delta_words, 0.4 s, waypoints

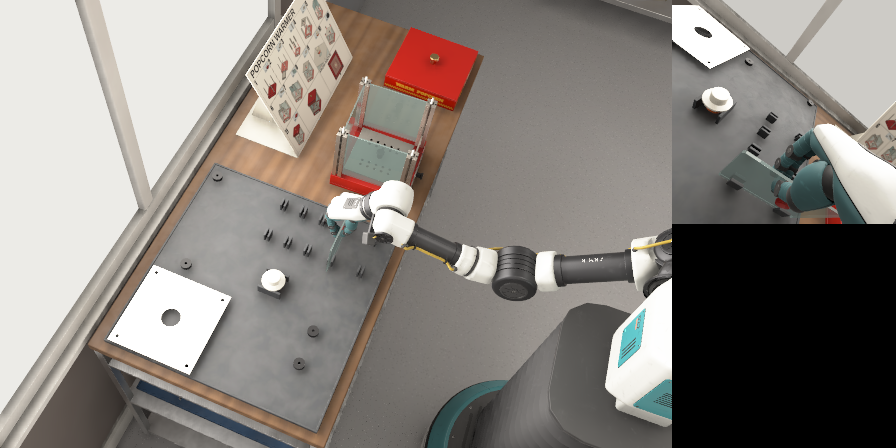R 124 1464 857, -2 100 1, -92 -2 38, 0, tips 15 38 124, 24 51 126, 7 52 125, -10 40 63, -21 39 58. Base. Camera 1583, 7 86 51, 100 -8 0

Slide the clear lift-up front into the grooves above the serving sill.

R up 33 tipaway 0 open 1t503523491i496487495m499490495r500500496l501501497 B500500500
